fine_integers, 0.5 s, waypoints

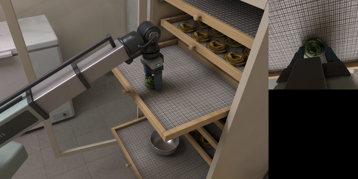R 604 539 525, 10 10 -99, 71 -71 0, 69. Camera 779 -225 1111, -25 73 -63, 95 32 0
60361,53940,52519,-28485,-11830,-2008,6908

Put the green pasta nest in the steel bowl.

57403,51161,58364,-28400,-11794,-2281,6238
